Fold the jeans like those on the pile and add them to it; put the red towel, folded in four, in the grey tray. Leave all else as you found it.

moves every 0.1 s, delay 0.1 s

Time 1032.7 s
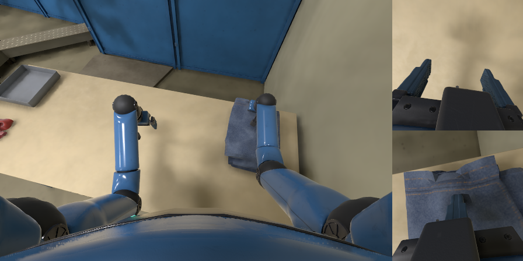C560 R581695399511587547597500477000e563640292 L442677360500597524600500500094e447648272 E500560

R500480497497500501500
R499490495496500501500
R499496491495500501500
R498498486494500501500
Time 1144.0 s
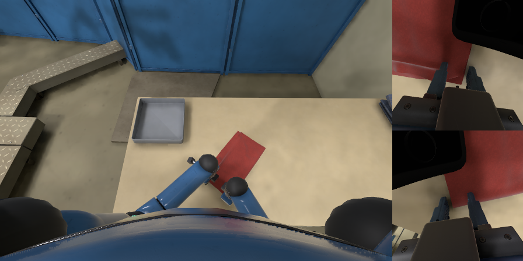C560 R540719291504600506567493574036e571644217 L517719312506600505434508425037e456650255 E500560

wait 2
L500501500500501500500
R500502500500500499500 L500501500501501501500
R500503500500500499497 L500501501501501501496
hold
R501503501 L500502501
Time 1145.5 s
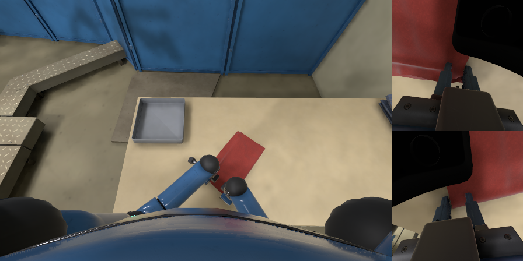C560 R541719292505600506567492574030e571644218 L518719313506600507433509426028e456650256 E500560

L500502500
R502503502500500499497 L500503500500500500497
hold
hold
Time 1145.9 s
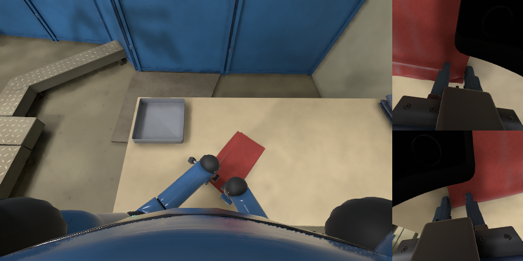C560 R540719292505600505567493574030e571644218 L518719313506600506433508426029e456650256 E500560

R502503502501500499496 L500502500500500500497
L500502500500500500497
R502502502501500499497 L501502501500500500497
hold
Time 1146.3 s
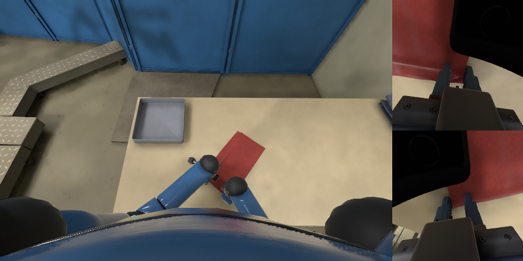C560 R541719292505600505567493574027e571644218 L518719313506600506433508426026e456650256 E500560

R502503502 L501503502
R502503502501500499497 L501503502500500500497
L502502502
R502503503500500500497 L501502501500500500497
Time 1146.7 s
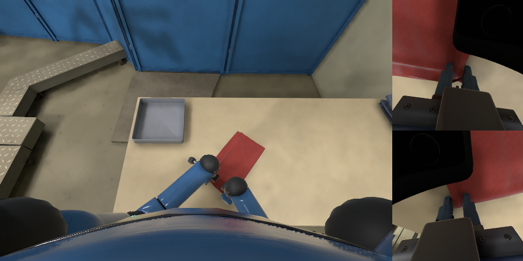C560 R541720292505600506567492574022e571644218 L518720313505600506433508426021e457650256 E500560

L501502501
R502503503501500499497 L500503501
hold
R502502502501500499497 L500503500499500500497
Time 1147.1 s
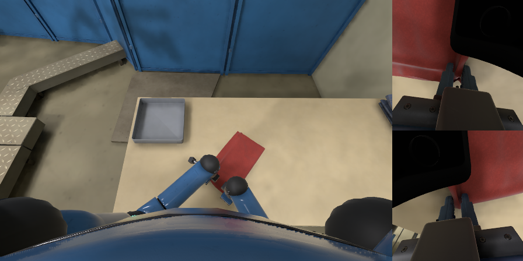C560 R541720292505600505567493574017e571644218 L518720313506600507433509426018e457650256 E500560

R502503502 L501503501
L500503500499500501497
R501503502 L500503500500500501493
hold
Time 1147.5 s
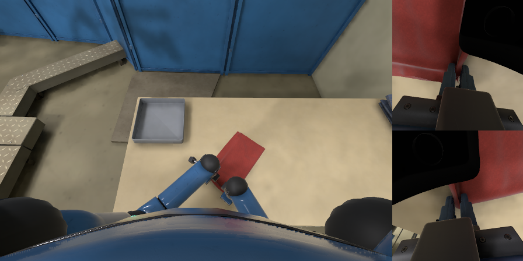C560 R541720292505600506567492574014e571644218 L518719313505600507433509426009e457650256 E500560

L499503499499500500505
hold
L499504500
R501502502
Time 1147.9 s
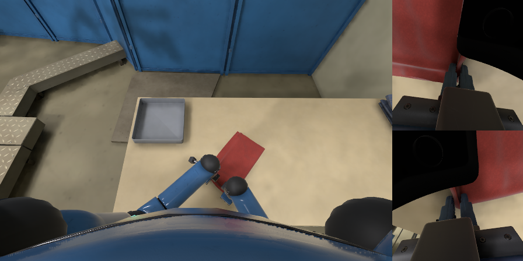C560 R541720292505600506567492574014e571644218 L519719314506600507433509426009e457650256 E500560

hold
R501503502500500500497 L499503500499500500497
hold
L500503500
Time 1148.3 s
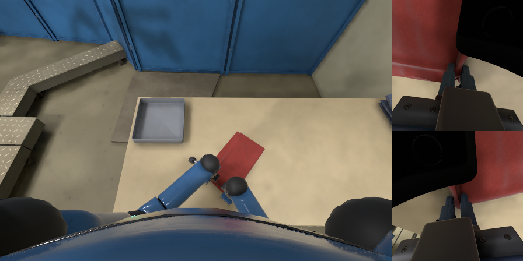C560 R541720292505600506567492574014e571644218 L518719314506600507433509426014e457650256 E500560

L500503500499500501497
hold
hold
R501503501500500500497
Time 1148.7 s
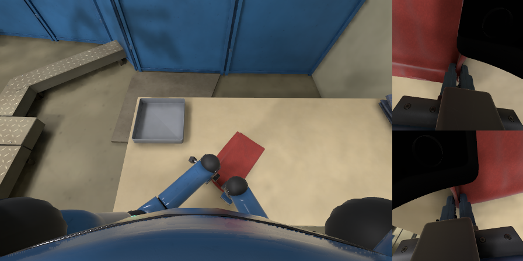C560 R541720292505600506567492574012e571644218 L519719314506600506433508426010e457650257 E500560

R501502501
L499503500500500500497
R501503501
R501503501500500500497 L499503500
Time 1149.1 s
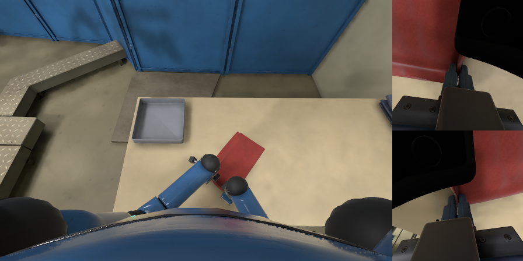C560 R541720292505600506567492574008e570644218 L519719314506600507433509426009e457650256 E500560

hold
L500503500
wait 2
R501503501500500500506
hold
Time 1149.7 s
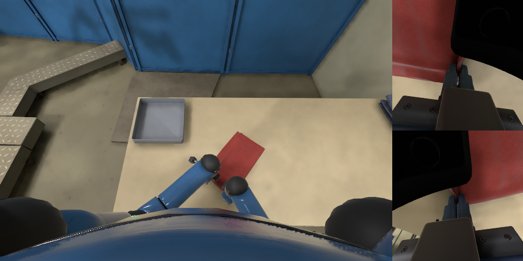C560 R541720293505600507567491574006e570644218 L519719314506600507433509426009e457650256 E500560

hold
R501502500 L500502501
hold
R501503500 L500503500
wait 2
R503496502500500499500 L501496501500500499500
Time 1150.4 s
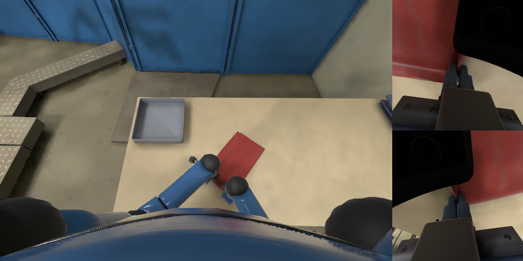C560 R541720293505600507567491574006e570644218 L519719314506600507433509426008e457650257 E500560

R505489504502499498500 L503489503500500497500
R506481506504499498500 L505481506501499496500
R507475508505499498500 L506476507502499495500
R509472511506498497500 L507472509503499494500
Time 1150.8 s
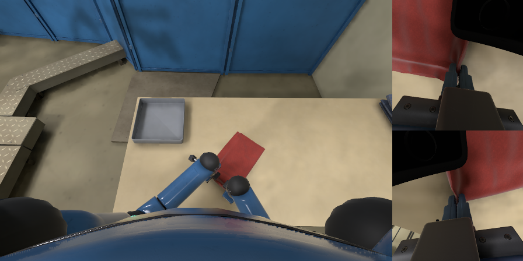C560 R543713294507599511566487574006e571643215 L520713315510599508434513426008e456650255 E500560

R510471514506498497500 L508471512504498494500
R511471517506497497500 L509471515504497495500
R512472519506497497500 L510472517504496496500
R513473521506497497500 L510473518504496495500
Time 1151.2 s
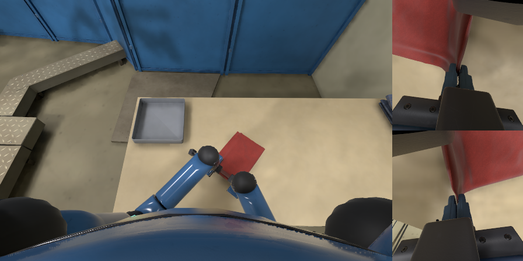C560 R548701301510597521562478575006e568643214 L524701321518597514438523425008e457650257 E500560

R513473522505497496500 L510473519504497495500
R512473522505496496500 L509473519504497496500
R511473522506496497500 L509472519504496496500
R511472522506497497500 L509473518504496495500
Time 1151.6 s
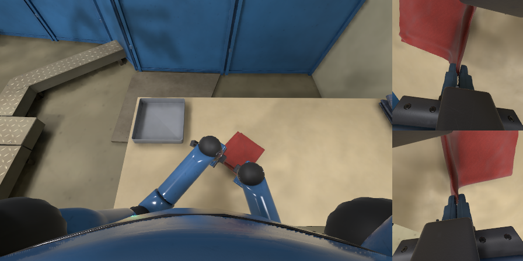C560 R553689311514595529557469576006e563645217 L528689329524595521444531423008e460649261 E500560

R510472521506497497500 L508472517505496495500
R508472522506495497500 L506472517505495496500
R506472523506495497500 L504471519505495497500
R505471525505495497500 L502471520505495498500
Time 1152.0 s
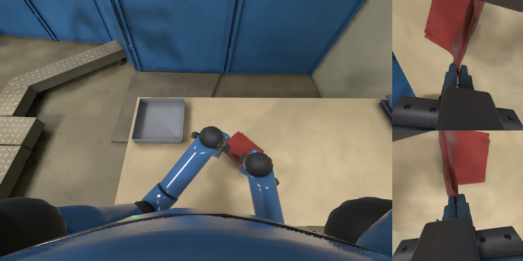C560 R557676320515591538551460576006e560647224 L531676337528591530452540422008e463648265 E500560

R503470527505495497500 L501471521505494497500
R502470527506495497500 L500471522505494497500
R501470527506495497500 L498470522506495497500
R499471526506495498500 L496470520506494497500
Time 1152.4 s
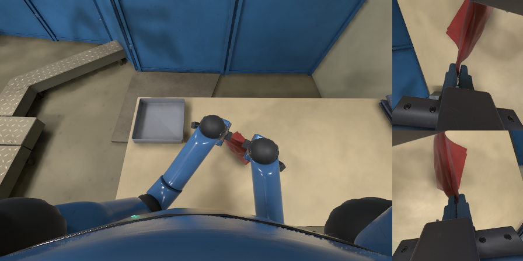C560 R559663332516587547543451576006e558650236 L531663346529587539460548422008e467646270 E500560

R497472525506495498500 L495471520505494497500
R496472524506494497500 L494472519505495497500
R495472523505494497500 L492473517506495497500
R493473520505495497500 L489474514506494497500
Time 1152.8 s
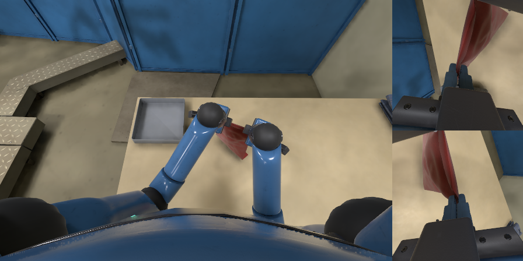C560 R557651343515582555535443575006e556651249 L529651355530582549469556423008e469645274 E500560

R490475517506495498500 L488474512505494497500
R488476515506494498500 L486475510505493498500
R485475514505493499500 L483476508504493499500
R481475515504493499500 L479476507504493499500
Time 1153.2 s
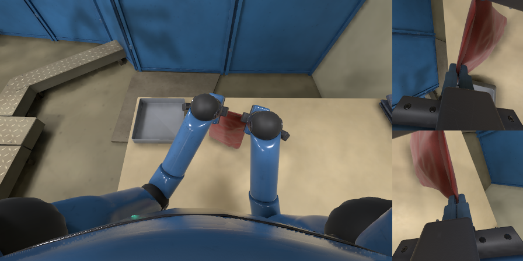C560 R553640350512577563527436572005e554650259 L523640360527577558479563426008e469644277 E500560

R477475516504493499500 L475475508504492499500
R473476517504492499500 L471475509504492499500
R471477517504492499500 L469477509504492500500
R470480517504493500500 L468480509504492500500
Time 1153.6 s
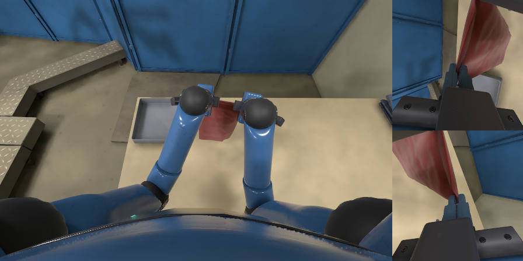C560 R542629357506573568517432571005e550648270 L512629364522573565488568428008e468643279 E500560

R469482516504493500500 L468483508504492499500
R468487515504492499500 L468488507503493499500
R469492514503493499500 L468493506503494500500
R470497512502496500500 L468497506502495500500
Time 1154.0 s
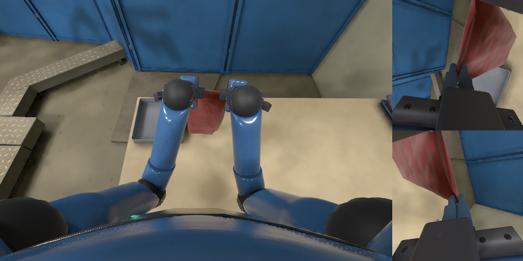C560 R530623364500569572510428569005e546646276 L499623367516570570496571430008e466643281 E500560

R470499510501498500500 L468499505501497500500
R469499508501498500500 L468499504
R469499506 L468500502501499500497
R468500505501499500500 L467500501
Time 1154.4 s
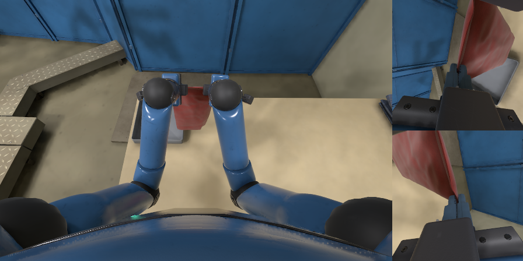C560 R515622369497568574507427568005e539643281 L484622369512568572500573432005e459645280 E500560

R467500503501499500500 L466499501501499501500
R466499501 L466499500500498501506
R465499500501499500500 L465500499500498500500
R465500499 L464500499501499500506
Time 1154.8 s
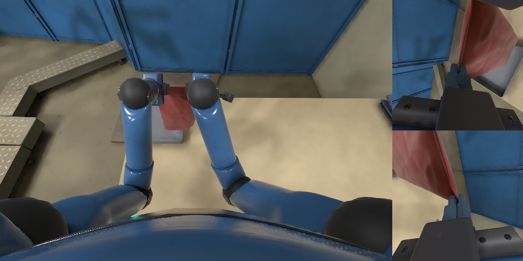C560 R500622370496567574506426567005e532641282 L469622369511568573500573432004e453646278 E500560

R464500498500498500500 L463500498501499500500
R463499497 L463500497500498500500
R463499496501499501500 L463500497500498500506
R464500495 L465500497
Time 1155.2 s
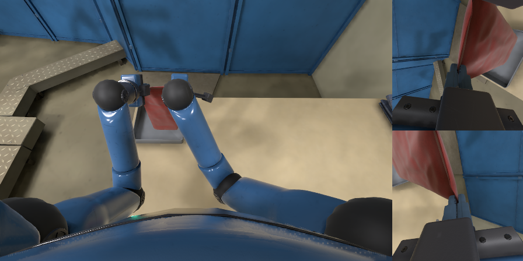C560 R486622369495567574505426567005e526639283 L455622369510567574502574433005e449646277 E500560

R468500495501499500500 L469499497501499500500
R474499495 L475499497
R481499496500499500500 L481500498
R490500498 L490500499
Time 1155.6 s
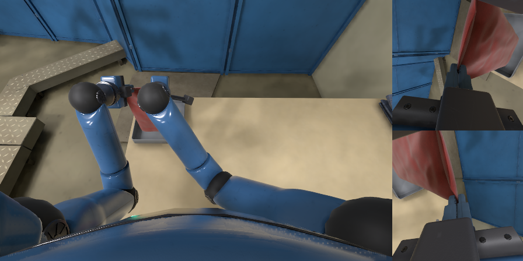C560 R472622367494566575505425566005e520636283 L441622367509566574503575433005e444647276 E500560

hold
hold
hold
hold
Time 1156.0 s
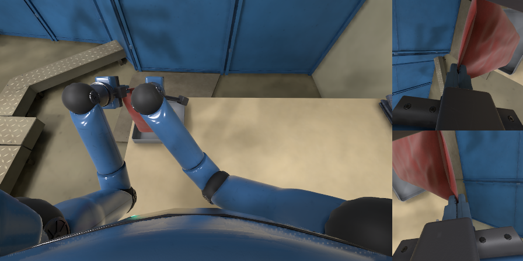C560 R469622367494566575504425566005e518635283 L438622367509566574503575433005e443647276 E500560

hold
hold
hold
hold
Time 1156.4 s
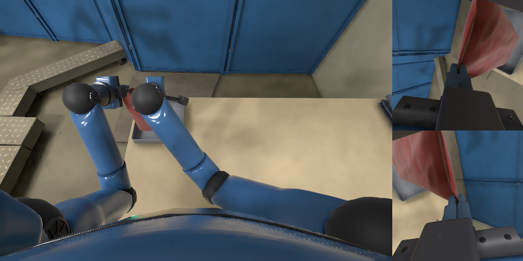C560 R469622367494566575504425566005e518635283 L438622367509566574503575433005e443647276 E500560

hold
hold
hold
hold
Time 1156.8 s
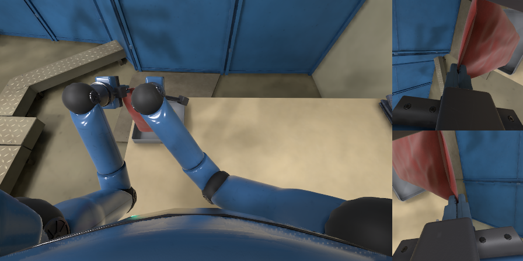C560 R469622367494566575504425566005e518635283 L438622367509566574503575433005e443647276 E500560

hold
hold
hold
hold
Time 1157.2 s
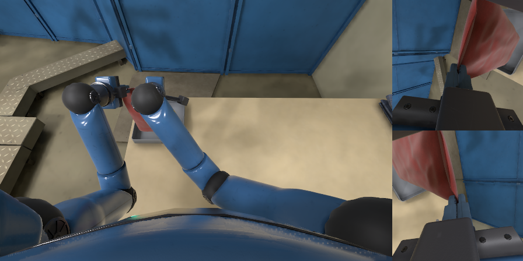C560 R469622367494566575504425566005e518635283 L438622367509566574503575433005e443647276 E500560

hold
R500501499 L500501500
R500507499e500508500 L500507500e500508500
R500516500e500517500 L500516499e500517500
R500522500e501522500 L500522499e500522499
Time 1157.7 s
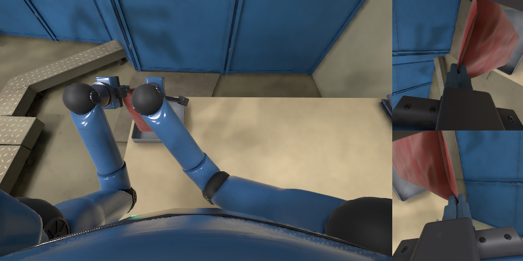C560 R469622367494566575504425566005e518634283 L438622367509566574503575433005e443646276 E500560

R500524500e501522499 L500524500e501522498
R500523500e501522499 L500523501e501521499
R500517500e499520501 L500517500e500520503
R500509500e498513502 L500509499e499513505
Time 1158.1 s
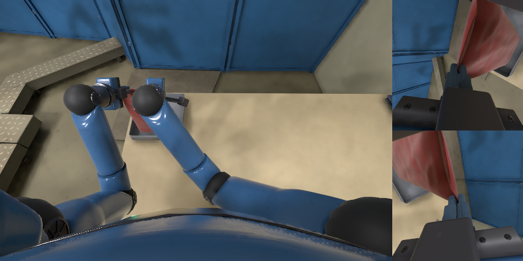C560 R469623367494566575504425566005e518636282 L438623367509566574503575433005e443647275 E500560

hold
hold
hold
hold
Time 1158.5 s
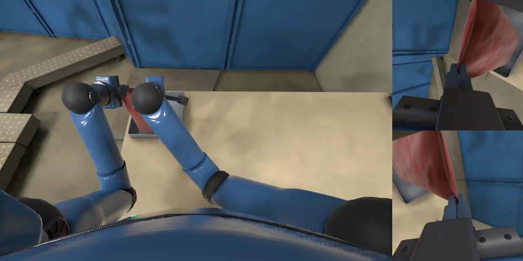C560 R469622367494566575504425566005e518635283 L438622367509566574503575433005e443647276 E500560

hold
R500502504 L501502504
R500505508499500500500 L501505509499500500500
R501507513498499500500 L501507514498500500500
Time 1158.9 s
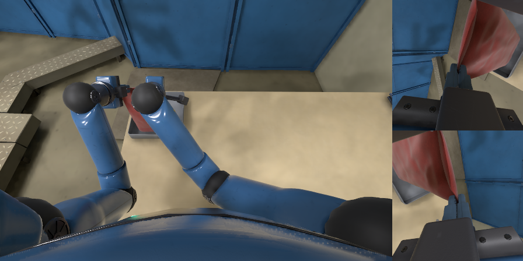C560 R469623369494566574504426567005e518635284 L438623369509567574503574433005e443646277 E500560

R501509517498499501500 L501509517498499500500
R500511519497499501500 L501511519497499500500
R500512520496500500500 L500512520496500500500
R500513520496500500500 L500513521496501500500
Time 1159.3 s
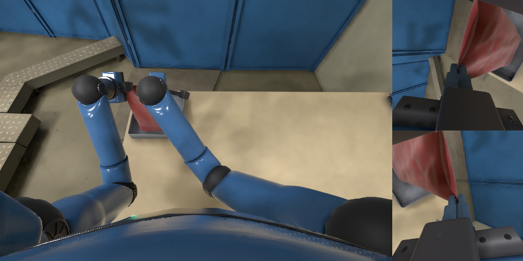C560 R469628377493570571504429570005e518633288 L438628377509570571503571429005e443645281 E500560

R501514520496500500500 L500514521496500500500
R500514520496499500500 L500515519496500501500
R501515519496499500500 L500514518497500501500
R500516518497500500500 L501515518497500500500
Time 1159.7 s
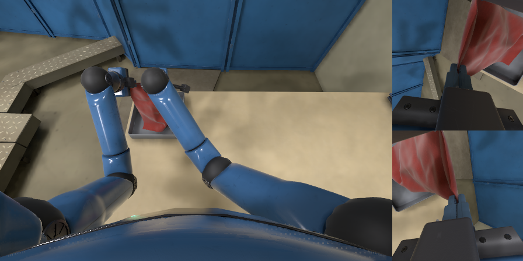C560 R469634386492574566503434575005e519630293 L439634386508574566502567425005e443642287 E500560

R501516518497500500500 L501516518497500500500
R500517517497500500500 L500518517497500500500
R500517517496500500500 L500518517496500500500
R500518516496500500500 L500518517496500501500
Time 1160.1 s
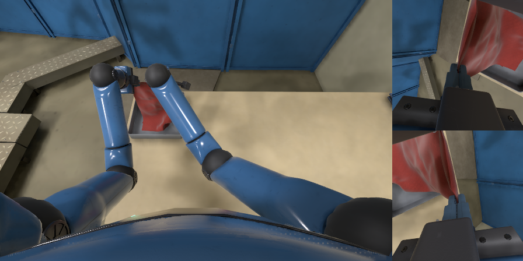C560 R470641393493577563504437578005e519627297 L439641393509577563502563422005e443641290 E500560

R500518517497499500500 L500518517497500501500
R501519516497499500500 L500518516497500500500
R501518516497500500500 L500518516497500500500
R501518516497500500500 L501518516497500500500
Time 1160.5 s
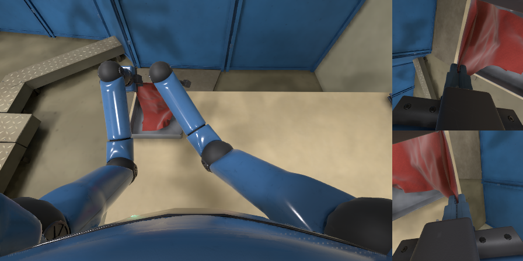C560 R470651401493581558503442581005e518622303 L439650402508581558502558419005e443637296 E500560

R500517516498500500500 L500518516498500500500
R500518516498500500500 L500518516498500500500
R500519516498500500500 L500518515
R500518516498500500500 L500518516498500501500
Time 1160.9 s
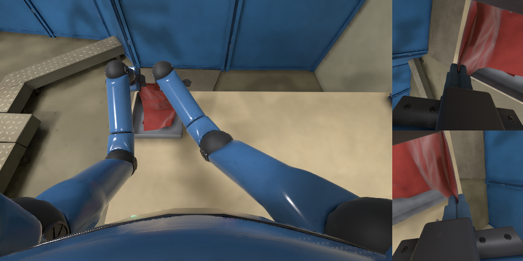C560 R470658407493583556503444583005e517618307 L439658408508583555502556417005e443635299 E500560

R500518515498500500500 L500519515
R500517514498499500500 L501517514498500500500
R500515512 L501515512
R500512510499500500500 L500512509499500500500
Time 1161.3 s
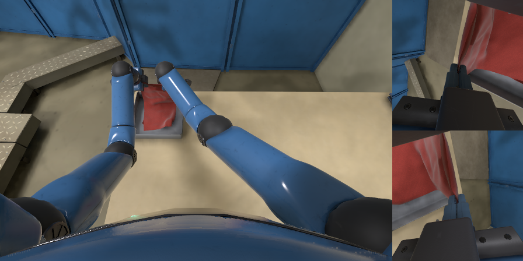C560 R470666414493584553502447585005e516608314 L439666415508584553501553415004e442631304 E500560

R501509506 L500509506
R501503502499500500500 L500504503
R500501500
R500499500
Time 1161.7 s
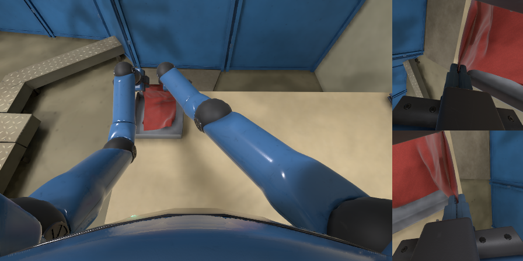C560 R470669417493585552503448585005e513596320 L439669417508585553501553415004e442629307 E500560

hold
hold
hold
R500494496501500500500 L500494496
R499488492 L500488492501500500500
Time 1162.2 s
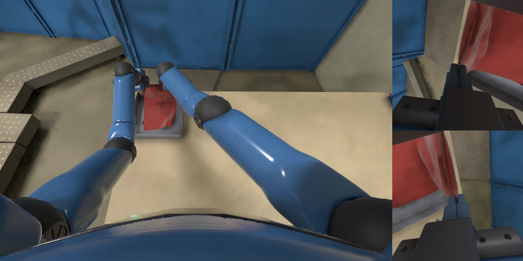C560 R470669417493585552503448585005e514600319 L439669417508585552501553415004e442630307 E500560

R500483486502500500500 L500482487502500500500
R500477483503500501500 L500477483502500500500
R500475479504501501500 L500475480503500500500
R499473478504501500500 L499473479503500500500
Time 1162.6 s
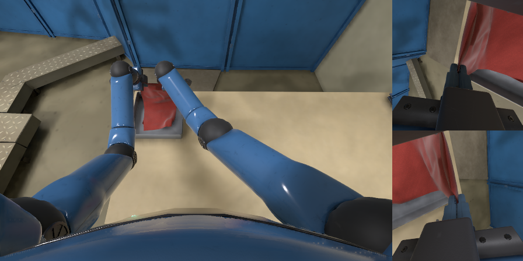C560 R470662412492583555503445584005e517612312 L439662412508583555501555416004e443633303 E500560

R499473477503500499500 L499473477503500500500
R500474477503500500500 L500474477503500499500
R500474476505500500500 L500475477504500499500
R500474476506500500500 L499474476505500500500
